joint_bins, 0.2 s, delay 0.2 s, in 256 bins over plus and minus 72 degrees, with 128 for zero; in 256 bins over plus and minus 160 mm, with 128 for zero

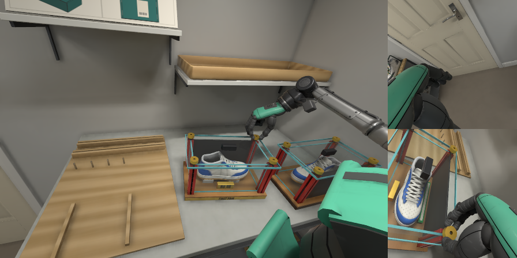R joints 110 111 -92 87 116 -81 -59, 329 -597 175, -2 -1 -100, 83 56 -2, 16, tips 15 32 124, 24 61 125, 6 64 125, -10 40 62, -21 40 56. L joints 93 73 -33 96 80 -108 15, 443 427 421, 0 1 -100, -100 0 0, 96, tips 15 12 123, 21 -106 124, 4 -106 125, -13 -107 122, -28 -104 102. Torso joints 238. Base. Head -42 26. Camera 127 -61 493, 61 -60 -52, -66 -75 9

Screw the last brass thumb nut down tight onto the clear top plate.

118 134 133 144 102 138 181 2 128 128 128 128 128 128 128 128 128 128 128 127 128 128 127 128 128 128 128 128 128 128 255 128 128 128 128 128 128 128 128 128 128 128 128 128 128 128 128 128 128 128 128 128
